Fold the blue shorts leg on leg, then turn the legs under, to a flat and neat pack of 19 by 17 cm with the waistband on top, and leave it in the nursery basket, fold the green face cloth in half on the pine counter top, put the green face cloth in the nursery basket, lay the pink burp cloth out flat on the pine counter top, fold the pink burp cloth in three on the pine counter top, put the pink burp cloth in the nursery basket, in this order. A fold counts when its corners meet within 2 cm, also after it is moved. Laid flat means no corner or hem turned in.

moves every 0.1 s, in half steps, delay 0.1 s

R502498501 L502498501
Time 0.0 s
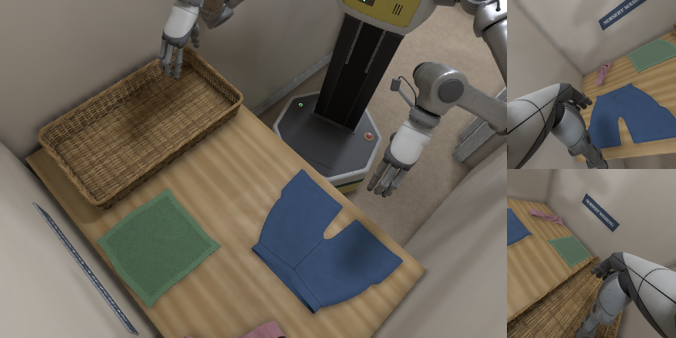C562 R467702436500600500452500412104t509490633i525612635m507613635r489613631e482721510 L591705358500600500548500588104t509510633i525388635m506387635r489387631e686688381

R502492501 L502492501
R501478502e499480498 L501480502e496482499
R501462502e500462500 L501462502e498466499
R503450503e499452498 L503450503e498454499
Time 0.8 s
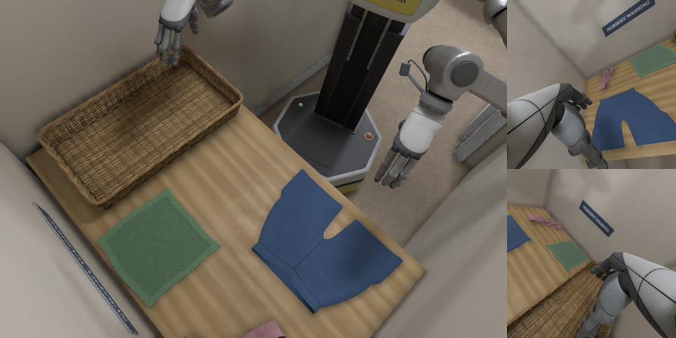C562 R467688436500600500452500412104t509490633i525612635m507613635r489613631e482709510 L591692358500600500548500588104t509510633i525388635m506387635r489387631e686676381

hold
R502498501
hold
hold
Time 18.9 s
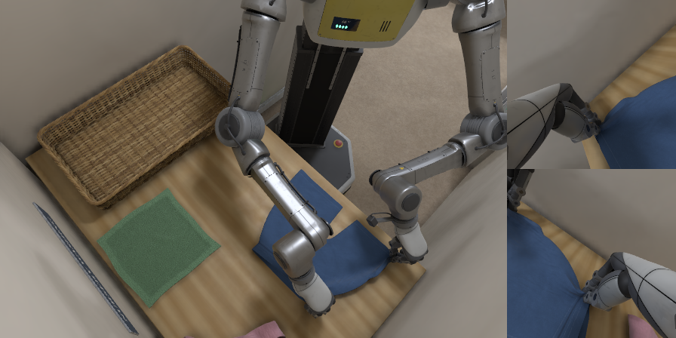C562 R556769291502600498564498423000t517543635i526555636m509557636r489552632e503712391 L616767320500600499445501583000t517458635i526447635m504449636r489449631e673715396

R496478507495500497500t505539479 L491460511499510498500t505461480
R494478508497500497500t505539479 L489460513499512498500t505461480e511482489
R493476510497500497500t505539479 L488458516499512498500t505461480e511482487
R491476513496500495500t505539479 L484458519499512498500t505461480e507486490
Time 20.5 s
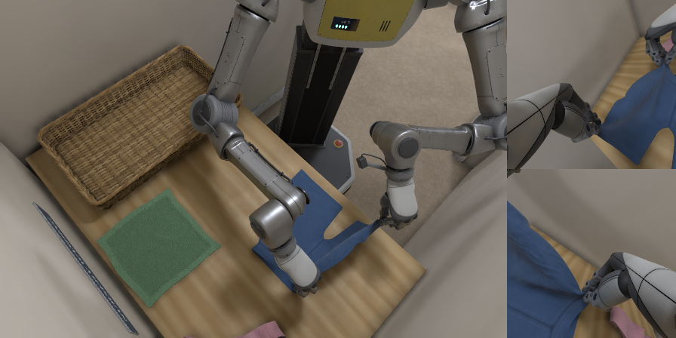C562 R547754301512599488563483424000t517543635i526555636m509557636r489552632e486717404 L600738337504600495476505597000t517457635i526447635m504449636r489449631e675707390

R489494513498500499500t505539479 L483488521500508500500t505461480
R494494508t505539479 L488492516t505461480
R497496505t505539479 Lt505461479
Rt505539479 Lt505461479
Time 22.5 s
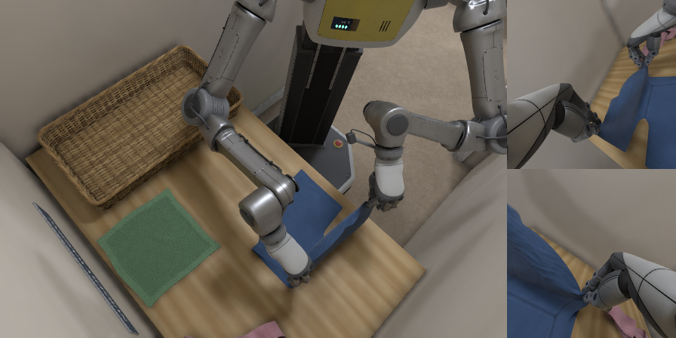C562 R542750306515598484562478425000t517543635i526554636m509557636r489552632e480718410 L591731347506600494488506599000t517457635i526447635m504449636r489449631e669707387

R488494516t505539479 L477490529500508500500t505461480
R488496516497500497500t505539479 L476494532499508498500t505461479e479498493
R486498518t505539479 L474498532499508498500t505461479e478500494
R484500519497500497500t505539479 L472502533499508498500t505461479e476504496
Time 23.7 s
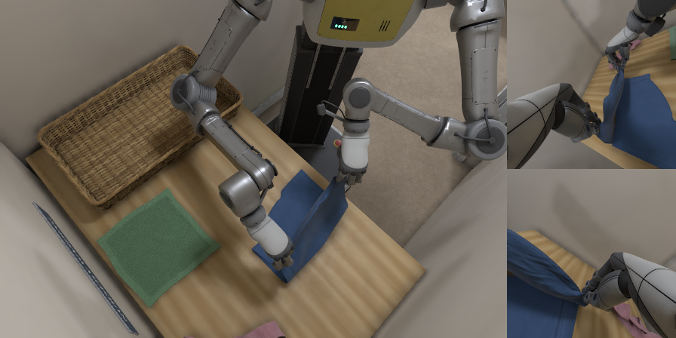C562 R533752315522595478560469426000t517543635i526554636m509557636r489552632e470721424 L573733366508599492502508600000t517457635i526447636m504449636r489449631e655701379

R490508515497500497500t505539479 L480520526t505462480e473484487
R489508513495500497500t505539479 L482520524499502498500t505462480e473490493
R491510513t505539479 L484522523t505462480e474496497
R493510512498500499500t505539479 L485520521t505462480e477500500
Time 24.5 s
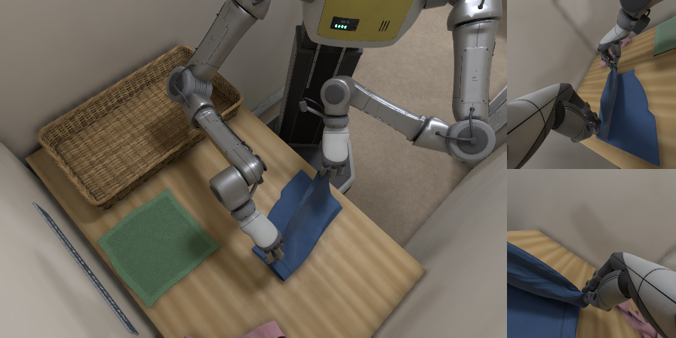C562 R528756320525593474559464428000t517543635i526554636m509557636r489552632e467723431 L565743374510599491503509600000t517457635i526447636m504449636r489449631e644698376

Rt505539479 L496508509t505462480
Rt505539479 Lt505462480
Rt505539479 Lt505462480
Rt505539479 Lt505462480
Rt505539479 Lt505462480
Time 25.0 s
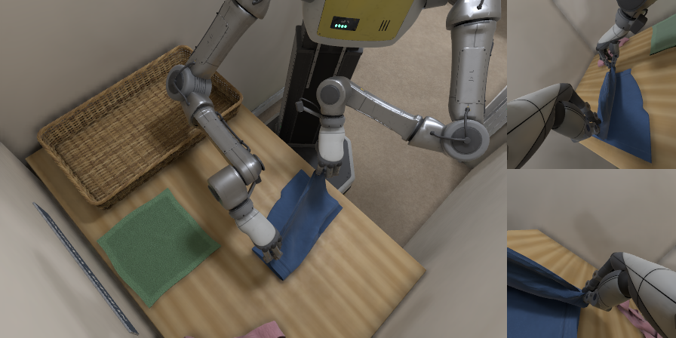C562 R527757321526593473559463428000t517543635i526554636m509557636r489552632e467723433 L563745376509599491503509600000t517457635i526447636m504449636r489449631e642700377

Rt505539479 Lt505462480
R501500504499500498500t505539479 L501502504498502499500t505462480
R499502504497500497500t505539479 L498508507497504497500t505462480
R496504507495500495500t505539479 L494514510497506497500t505462480
R494506508492500494500t505539479 L493518512497506497500t505462480
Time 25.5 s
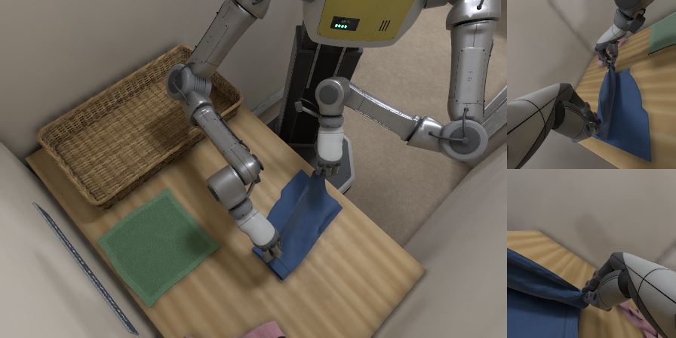C562 R527757321527592472558461429000t517543635i526554636m509557636r489552632e467723433 L563746376511599489505510599000t517457635i526447636m504449636r489449631e642700377

R494506508492500494500t505539479 L493522512496508495500t505462480
R494508510492500492500t505539479 L493522512494508493500t505462480
R494510510492500492500t505539479 L493524512494508493500t505462480
R494510510492500492500t505539479 L493524512494508493500t505462480e481498499
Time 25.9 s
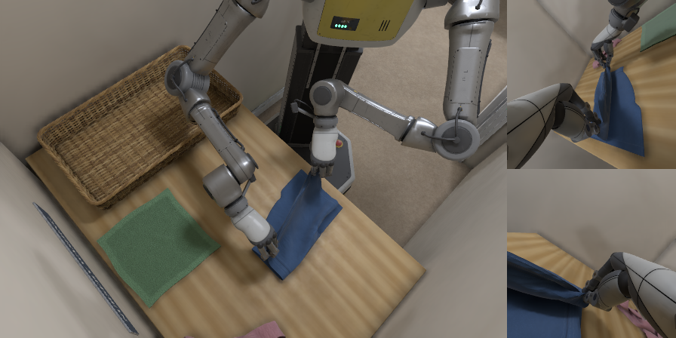C562 R526759323532589467556454431000t517543635i526554636m509557636r489552632e465724437 L561751378514598485510513599000t517457635i526447636m504449636r489449631e638701378

R496510509492500492500t505539479 L495526512496508493500t505462480
R496510507489500491500t505539479 L495526512495510491500t505462480
R498510507489498491500t505539479 L494526510493510491500t505462480
R498510507492500492500t505539479 L494524510493508491500t505462480
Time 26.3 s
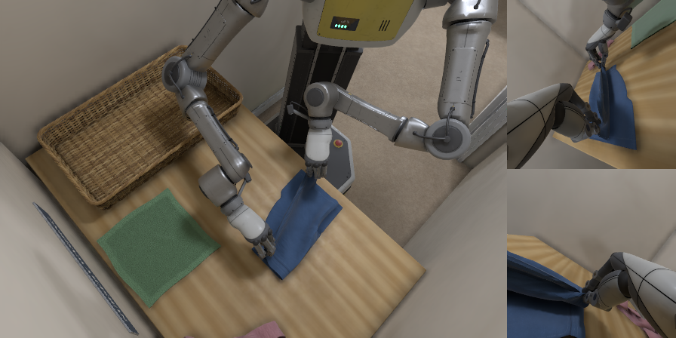C562 R525762324538584461553446435000t517543635i526554636m509557636r489552632e463723441 L559757380519596480518516597000t517457635i526446636m504449636r489449631e634702378

R498510507492500492500t505539479 L496524509493506491500t505462480
R498512507492500492500t505539479 L498524509495506491500t505462480
R497510505492500492500t505539479 L498522507496506493500t505462480
R497510505492500494500t505539479e492492494 L498520507496506493500t505462480e482498501
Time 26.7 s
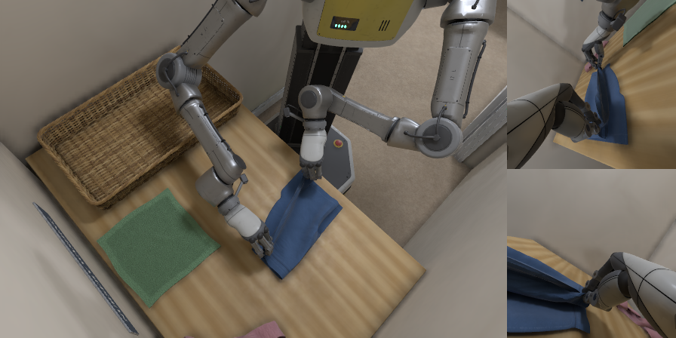C562 R524764325543579456549439438000t517543635i526554636m509557636r489552632e460720441 L558762381525594475523519595000t517457635i526446636m504449636r489449631e630703380

R499506502492500494500t505539479e504504499 L499516504494506493500t505462480
R501504502495500495500t505539479 L499512504496506495500t505462480
R502502501497500497500t505539479 L501508504497504497500t505462480
R503500503t505539479 Lt505462480
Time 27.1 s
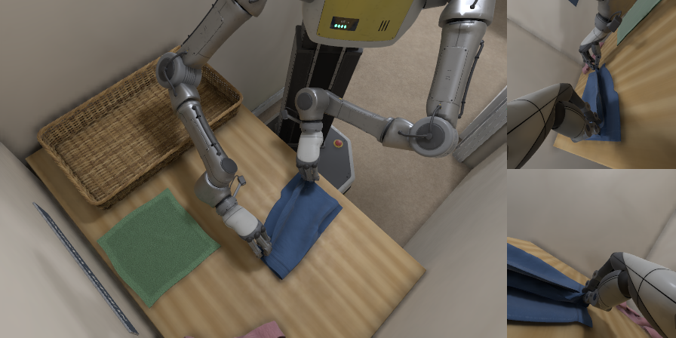C562 R523766325546575452546434441000t517543635i526554636m509557636r489552632e460721442 L558766381528592471528521594000t517457635i526446636m504449636r489449631e627703380

Rt505539479 L503500503500500500500t505462480
Rt505539479 Lt505462480
Rt505539479 Lt505462480
Rt504535483i494480491m496488494r500502500 Lt504466483i494519491m501509494r500498500
Rt501516493i498496498m497499497r500509500 Lt501485492i498502498m502497498r499488502
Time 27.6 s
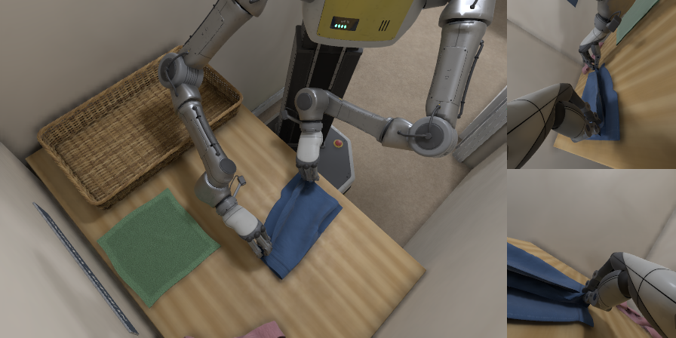C562 R523766325546575452546434441000t517543635i526554636m509557636r489552632e461722442 L558766382528591471528521594000t517457635i526446636m504449636r489449631e626703380

Rt498493499i500513500m499512500r500522502 Lt498508499i500487501m503482500r500484501
Rt498485500i500518501m500515500r500517500 Lt497516500i500483501m503479501r500483500
Rt497482500i499519499m500517500r500508499 Lt497520502i499480500m502481501
Rt498488500i499511498m499508499r500505499 Lt498511501i499490499m501491500r500491500
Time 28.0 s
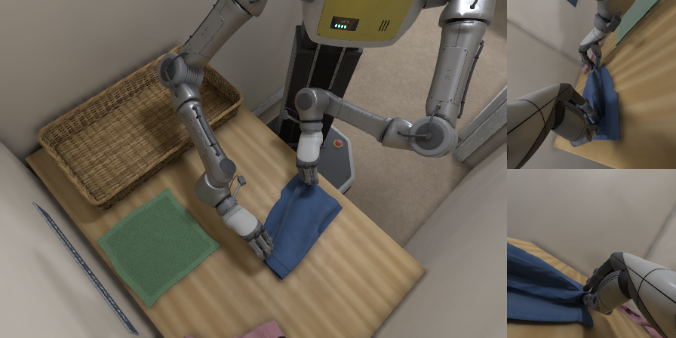C562 R523766325546575452546434441011t516538634i526564636m507566636r489570633e461722442 L558766382528592471528521594012t516462633i526435636m506434635r489434632e626703380

Rt499497500i499503499m500503500 Li499498499m501498500r500494500
Rr500503500 Lt500499500
hold
hold
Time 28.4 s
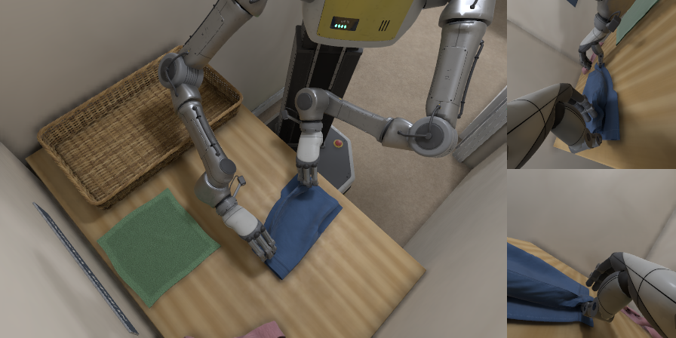C562 R523766325546575452546434441031t515527634i524574635m507574635r489574631e461722442 L558766382528592471528521594030t515472634i525426636m507426635r489426631e626703380

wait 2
R501496504 L499498504
R496496509 L496498507
R491496513 L493498512
R488494516501500502500 L490498515501500502500
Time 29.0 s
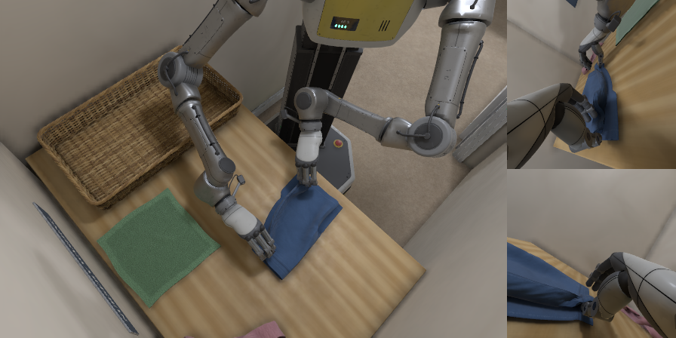C562 R523766326546575452546434441031t515527634i524574635m507574635r489574631e460722443 L557766382528592471528521594030t515472634i524426636m507426635r489426631e626704381

R486492518 L488498516
R487492520502500501500 L488498516502500501500
R487492520505500503500 L488496518503500503500
R486490518 L489494520503500503500
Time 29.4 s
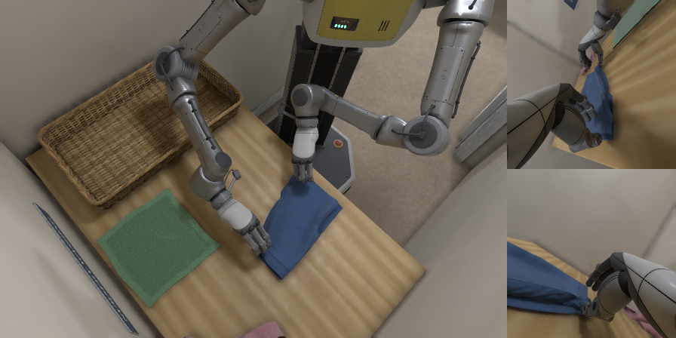C562 R519765329545576453547435440031t515527634i524574635m507574635r489574631e457720446 L554766386527592472528520594030t515472634i524426636m507426635r489426631e623705382

R486490518504500505500 L487494520503500503500
R486488518506500507500 L486492518505500505500
R486488516508502506500 L488490516505502505500
R488488516507502504500 L490490515505502505500
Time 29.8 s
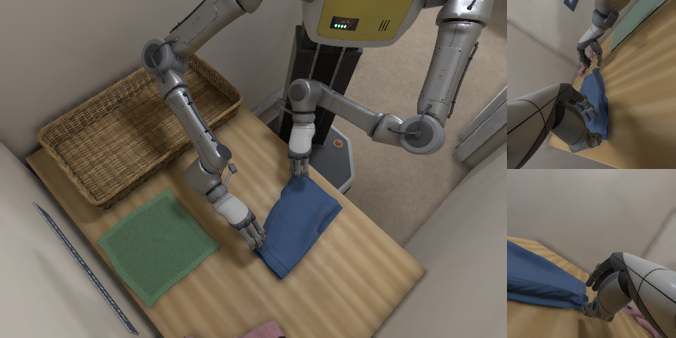C562 R515764333542579456549439438031t515527634i524574635m507574635r489574631e450713447 L551765389524594475527518595030t515472634i524426636m507426635r489426631e622707384

R492486517507502504500 L490488517505502505500e495494497
R495486514507502504500 L492488517505502505500
R495486512505502505500 L494488514505504505500
R496488509505502505500 L493490512
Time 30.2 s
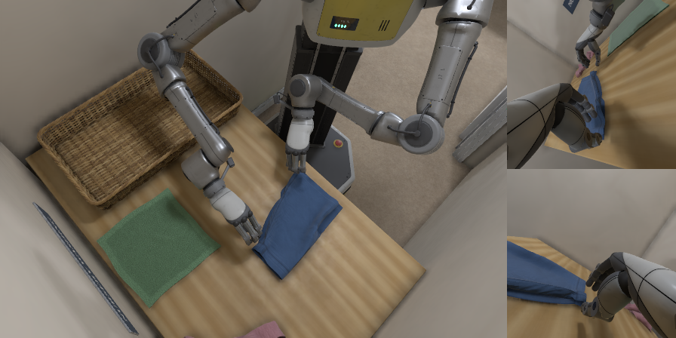C562 R513762336539583460550444434031t515527634i524574635m507574635r489574631e448710449 L548763393521595478528515595030t515472634i524426636m507426635r489426631e621706384

R498492507505502503500 L496492507503502503500
hold
R503498503501500502500
L502498501
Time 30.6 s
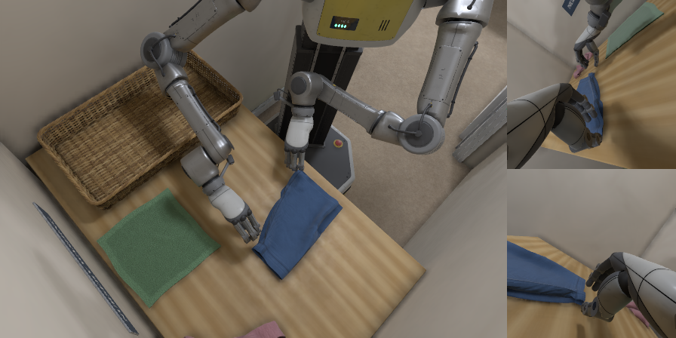C562 R512761337537585462550447432031t515527634i524574635m507574635r489574631e449712452 L547762394519596480530514595030t515472634i524426636m507426635r489426631e621706384

hold
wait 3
R502496501 L502500501
hold
hold
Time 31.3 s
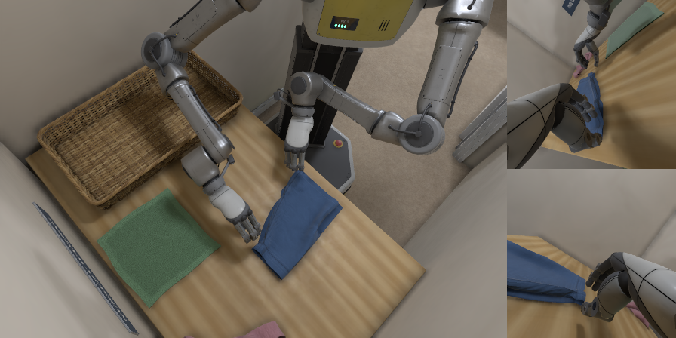C562 R512761337537585462551447432031t515527634i524574635m507574635r489574631e449713452 L547762394519596480529514595030t515472634i524426636m507426635r489426631e621706384

hold
R506494500502502499500t500497500i500503500m500503500r500503500 L510494491502504501500t500503500i500497500m500497500r500497500
R508492500504506499500t499494500i500507500m500507500r500507500 L517488481507506502500t499506500i500494500m500494500r500494500
R508490500506510498500t499491500i500509500m500509500r500510500 L522486473508508506500t499509500i500491500m500491500r500491500
R508488500508512498500t499491500i500508500m500509500r500509500 L522484469508510506500t499509500i500491500m500491500r500491500
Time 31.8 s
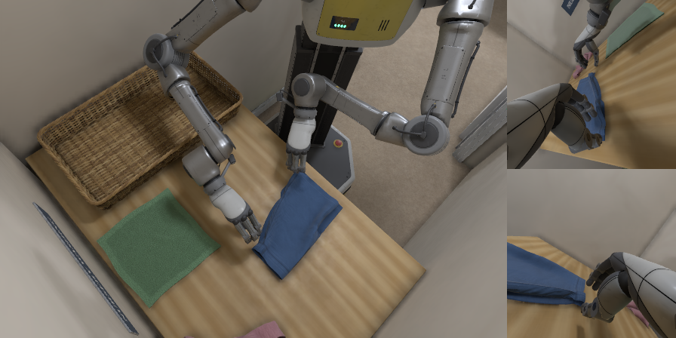C562 R513760337536585462549448430036t514525634i524577635m507577635r489578632e451715453 L549761392518597482532512594035t514475635i525423636m507423635r489423631e625704382

R508488500508512500500m500505500 L526484466510514506500e557462467
R508488500508512500500r500502500 L527486461510514507500e564458468
R510488499508512500500 L528486457510514507500e567458471
R511488501508514498500 L527484455510514507500e570456474
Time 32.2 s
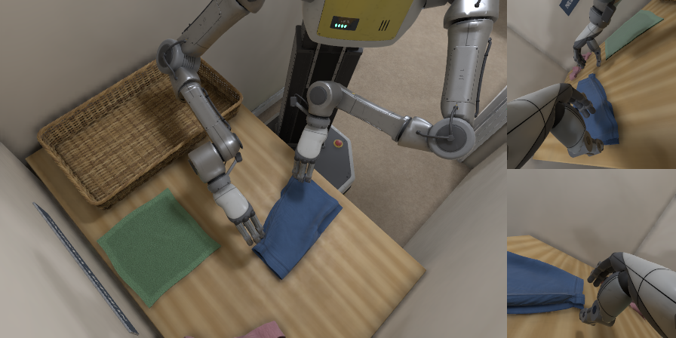C562 R514758336534587465542452423053t513516634i524585635m507585636r489586632e459723456 L554758384512598487540507592053t513483634i525415636m507415635r488414631e637697375

R513488501510516497500 L528486453510516507500e573454480
R513490503510516499500 L530486450510516507500e577456485
R513488503510516499500 L531488448511516509500e574456490
R513490503510518499500 L531492446511518509500e571456493
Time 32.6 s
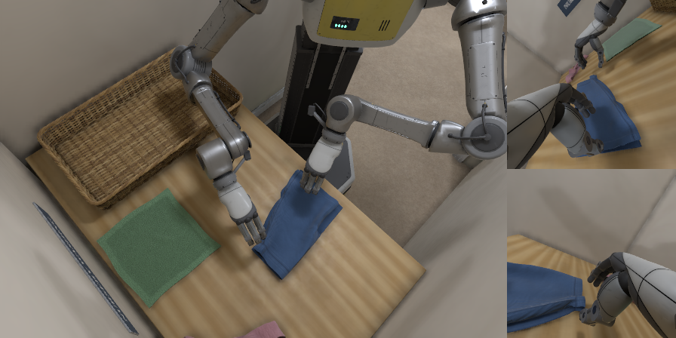C562 R516756336532589468533458416053t513516634i524585635m507585636r489586632e467730457 L559756374506600494550503587053t513484634i525415636m507414635r489414631e651688371

R515490502508518500500 L528494444508518508500e565458496
R518492503508518500500 L528496444508518508500e556460499
R518494505510518499500 L528498443508518508500
R518494505510518499500 L525500441508518508500
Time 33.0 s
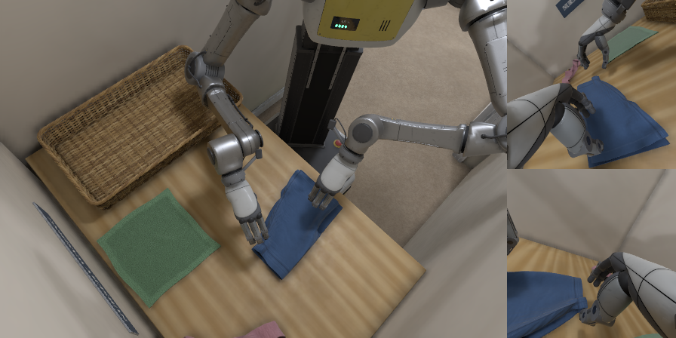C562 R518755337529591470521464409053t513516634i524585635m507585636r489586632e477736458 L565755363500600501561500580053t513484634i525415636m507414635r489414631e665679370

R518494503510520499500 L525502441508516508500
R518498505510520499500 L523502442506516507500
R522500506510520499500 L519502443506516507500
R499498502500500500500 L495498518499496498500e494508500
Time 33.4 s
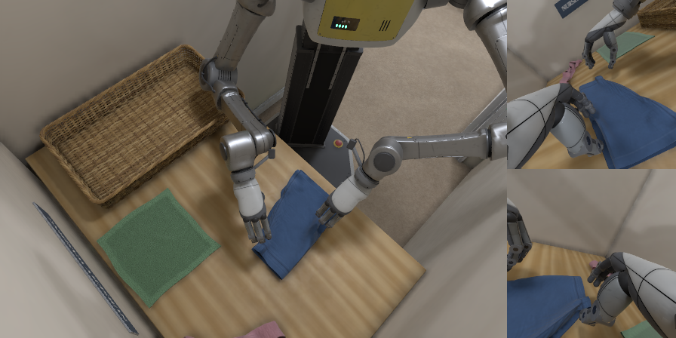C562 R521754337526593473510470405053t513516634i524585635m507585636r489586632e486740457 L570755350495600507570498571053t513484634i525415636m507414635r489414631e672672370

Le490522503
hold
hold
hold
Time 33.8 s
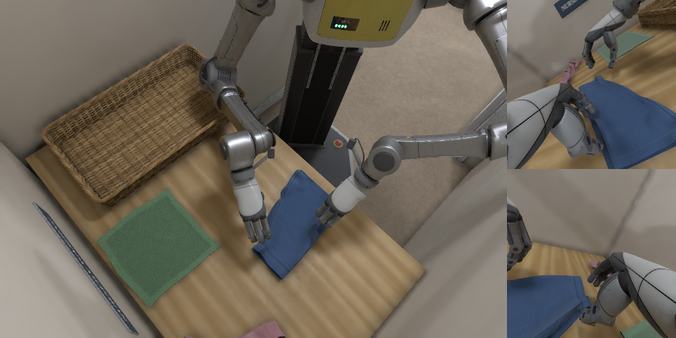C562 R521754338526593473510470405053t513516634i524585635m507585636r489586632e486740457 L569755352496600507569498572053t513484634i524415636m507414635r489414631e672673371

Re486494494
Re439472488
R501498502e399446480
Re391430472
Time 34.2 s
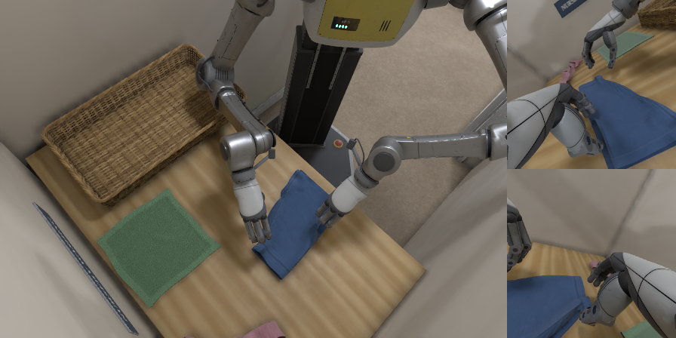C562 R521754337526593473510470405053t513516634i524585635m507585636r489586632e481738456 L569755352496600507569498572053t513484634i524415636m507414635r489414631e672673371

Re397424466 L501498502
Re408420461
Re419418456
Re431418453
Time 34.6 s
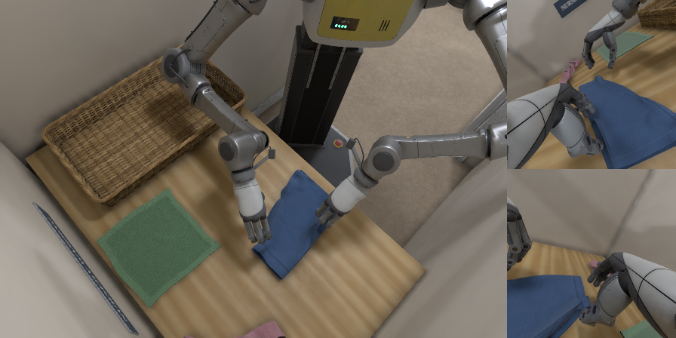C562 R521754337526593473510470405053t513516634i524585635m507585636r489586632e459723450 L569755352496600507569498572053t513484634i524415636m507414635r489414631e672673371

Re441418450
Re450418447
Re460420447
Re468420445
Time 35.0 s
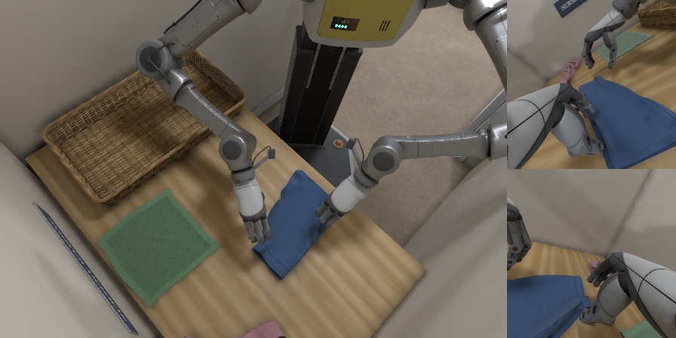C562 R521754337526593473510469405053t513516634i524585635m507585636r489586632e447706440 L569755352496600507569498572053t513484634i524415636m507414635r489414631e672673371

Re476422444
Re483426445
R501496502e491448459
Re497476480
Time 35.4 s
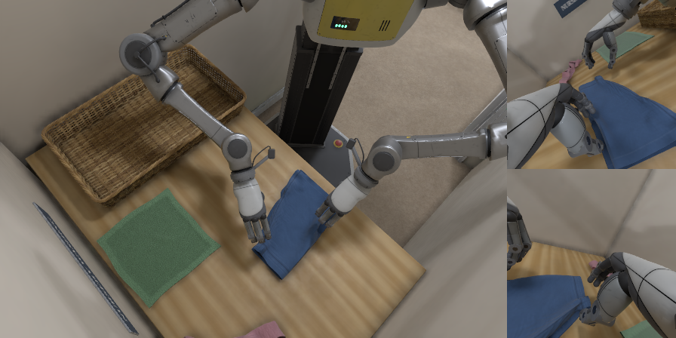C562 R521754337526593473510469405053t513516634i524585635m507585636r489586632e441690429 L569755352496600507569498572053t513484634i524415636m507414635r489414631e672673371

hold
hold
hold
hold
Le513540517
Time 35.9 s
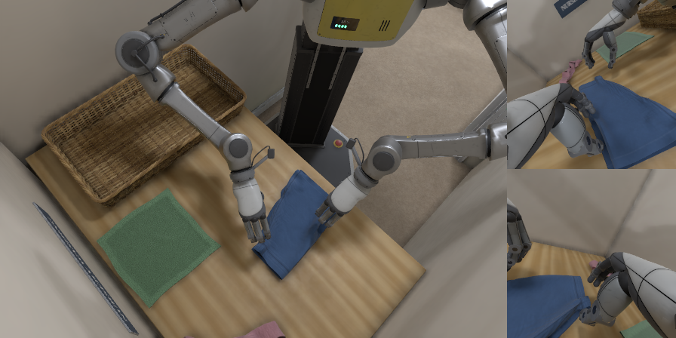C562 R521754337526593473510470405053t513516634i524585635m507585636r489586632e441686427 L569755352496600507569498572053t513484634i524415636m507414635r489414631e672673371

Le522576533
Le520590542
Le513588546
R501498502 Le506590550
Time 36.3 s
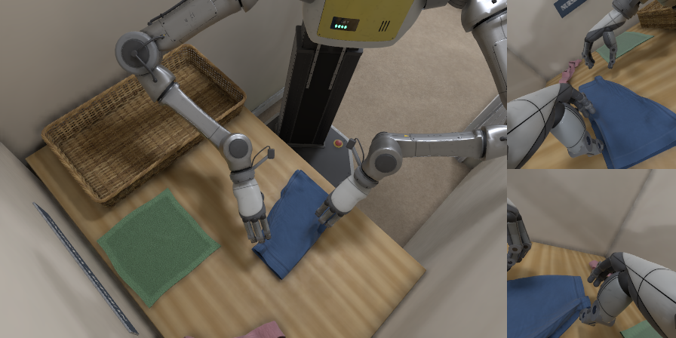C562 R521754337526593473510470405053t513516634i524585635m507585636r489586632e441686427 L569755352496600507569498572053t513484634i524415636m507414635r489414631e675685376

Le497592555
L501500502e489592559
Le485574550
hold
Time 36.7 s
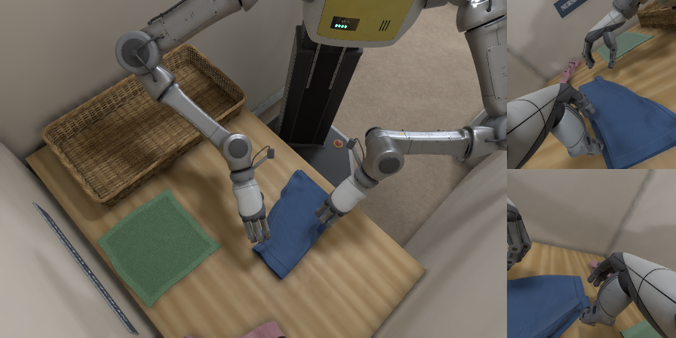C562 R521754337526593473510470405053t513516634i524585635m507585636r489586632e441686427 L569755352496600507569498572053t513484634i524415636m507414635r489414631e675704388

L502498501
L502498501
hold
hold
R505498503500504500500 L502498499
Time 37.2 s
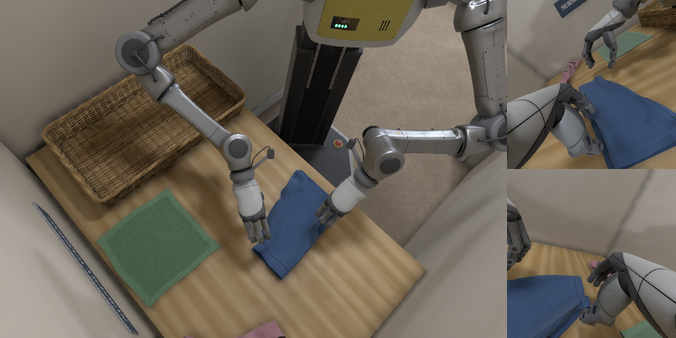C562 R521754337526593473510470405053t513516634i524585635m507585636r489586632e441686427 L569755352496600507569498572053t513484634i524415636m507414635r489414631e674709391

R511498503502508501500 L504500493501502502500
R517498502504512501500 L506502484501506504500
R519498503507514502500 L509502479501506504500
R522500506509516502500 L508500477501506502500
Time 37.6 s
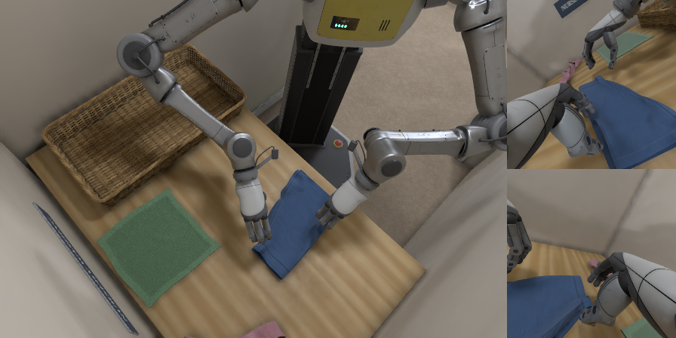C562 R522754337525593473505471404053t513516634i524585635m507585636r489586632e442687426 L569756350495600507571498571053t513484634i524415636m507414635r489414631e675708390

R522500506509518502500 L508500477502508501500
R523500508509518502500 L508502475503508503500
R525502510509520502500 L509502473502508506500
R528502513508522500500e527522472 L509502473501508504500
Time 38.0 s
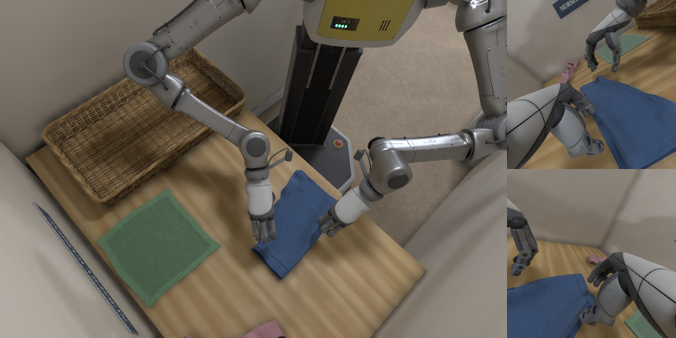C562 R526755338521595477493478403053t513516634i524585635m507585636r489586632e445690421 L571756345494599509574498567053t513484634i524415636m507414635r489414631e676704388

R528504513509522502500 L511502472503508503500
R527504515509522502500 L511502472503510503500
R527506515508522500500 L509502473501510504500
R526508518510522499500 L508502477501508504500
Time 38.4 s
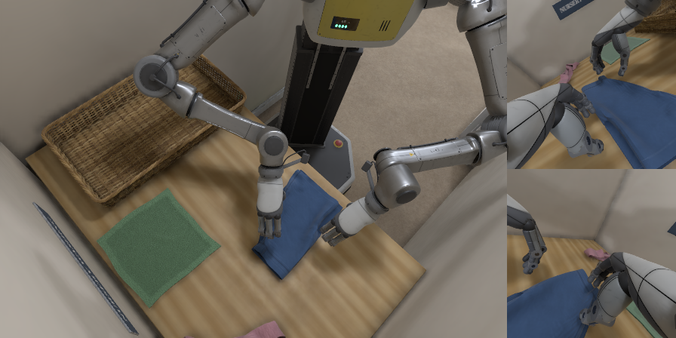C562 R532756341517596480477484404053t513516634i524585635m507585636r489586632e451695416 L572757339492599512579499562053t513484634i524415636m507414635r489414631e677700385

R526508520510522499500 L507502479503506503500
R526508520508522500500 L507500481502506501500
R524510520508522500500e538528481 L506500484501504502500
R523516523508520500500 L503498489501502502500
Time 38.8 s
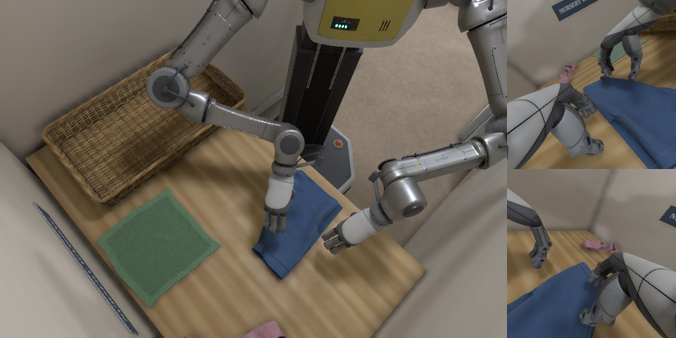C562 R537758345515598484461491408053t513516634i524585635m507585636r489586632e459703413 L574758334491599514582500557053t513484634i524415636m507414635r489414631e676696383

R523520523508518500500 L501498498
R521524523508518500500
R519526522506516498500
R516526520504514499500
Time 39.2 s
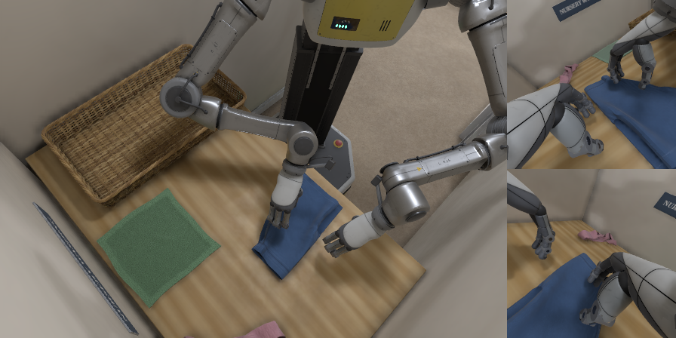C562 R541762349514598488448497414053t513516634i524585635m507585636r489586632e466709412 L574758332490598514583500556053t513484634i524415636m507414635r489414631e676695382

R516524519504514499500
R511516516504508499500 L499500502
R500506515502504499500 L497500505
R494500514 L493500506
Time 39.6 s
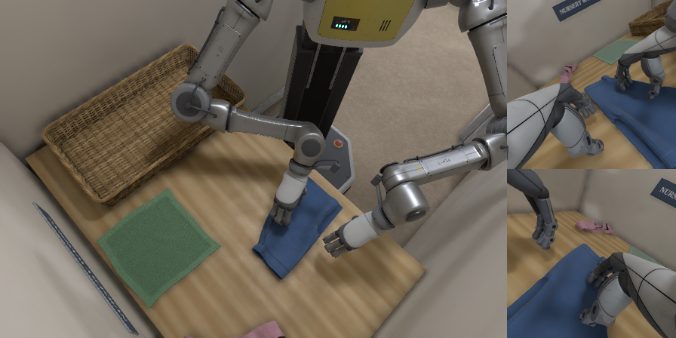C562 R544768353514599490441500419053t513516634i524585635m507585636r489586632e471715413 L574758332490598514583500556053t513484634i524415636m507414635r489414631e676696382

R490500515e490494503 L491502507
R490500517 L490502507
R488500518 L490502507
R488500518 L490502507
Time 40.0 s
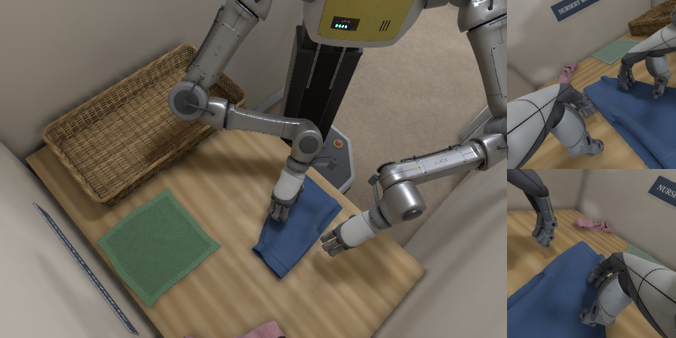C562 R542768356514598490440500420053t513516634i524585635m507585636r489586632e469714415 L572759333490598514583500556053t513484634i524415636m507414635r489414631e675697382

R489500520 L490502507
R487500522 L490500507
R487500520 L488500508
R487502520 L488502510
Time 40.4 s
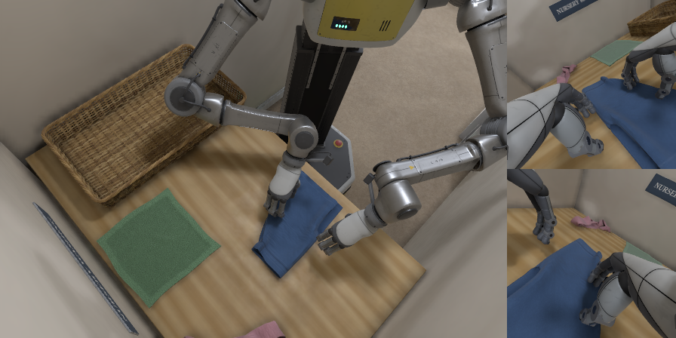C562 R540768360514598490440500420053t513516634i524585635m507585636r489586632e466714418 L570760334490598514583500556053t513484634i524415636m507414635r489414631e673698382

R489502520 L490502509
R490500517 L491502507
R490500517 L491502507
R492500517 L491502507
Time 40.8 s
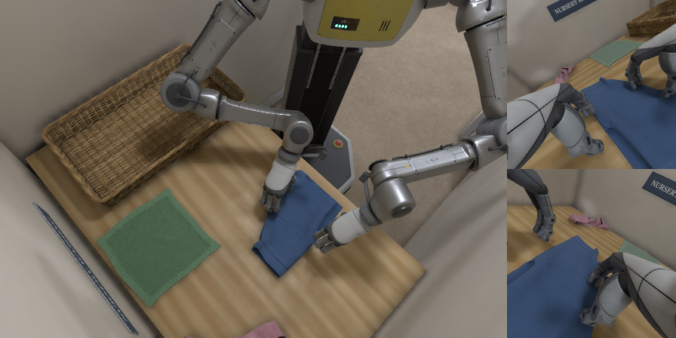C562 R537769364514598490440500420053t513516634i524585635m507586636r489586632e463714422 L567760335490598514583500556053t513484634i524415636m507414635r489414631e671699382

R494500514 L493500506
R496500509e493494498 L495498505
L499498502
R501498502
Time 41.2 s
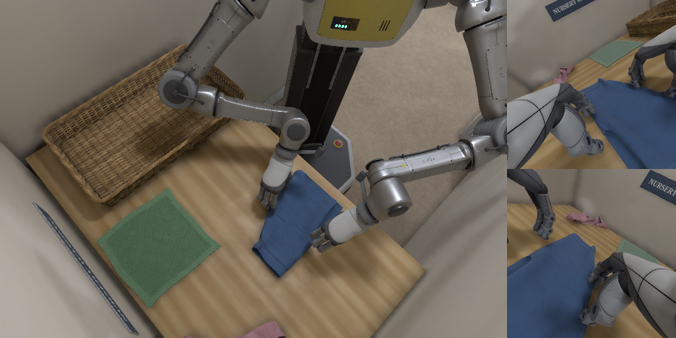C562 R535769366514598490440500420053t513516634i524585635m507586636r489586632e461714424 L565761336490598514583500556053t513484634i524415636m507414635r489414631e670700382

hold
hold
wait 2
R498498501
hold
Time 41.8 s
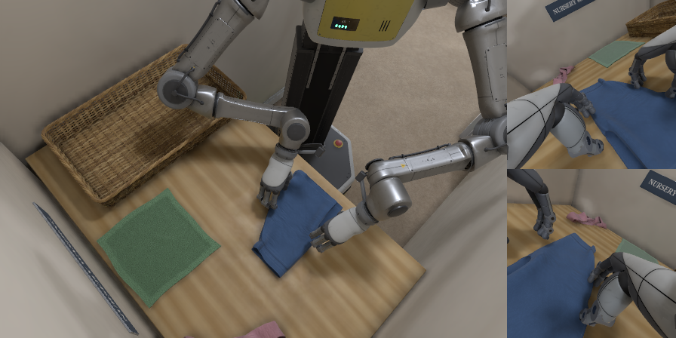C562 R535769366514599490440500420053t513516634i524585635m507586636r489586632e461713423 L565761336490598514583500556053t513484634i524415636m507414635r489414631e670700382

R501500502
hold
hold
R501494502 L496498509498502499500
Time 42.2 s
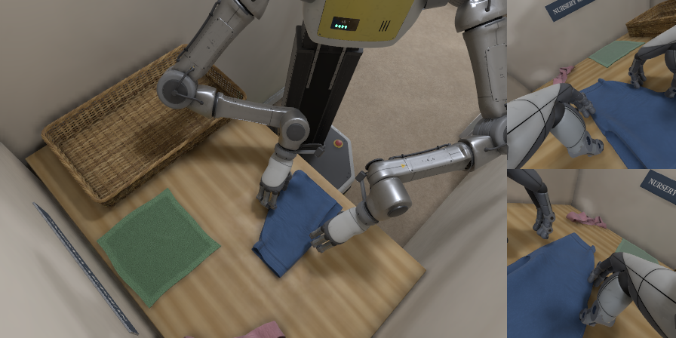C562 R535769366514599490440500420053t513516634i524585635m507586636r489586632e461713423 L565761336490598514583500556053t513484634i524415636m507414635r489414631e670700382

R499490504 L490498517496502499500
R499486504 L486500523495502497500
R499486504 L484502525495502497500
R499484504 L482502526495504497500
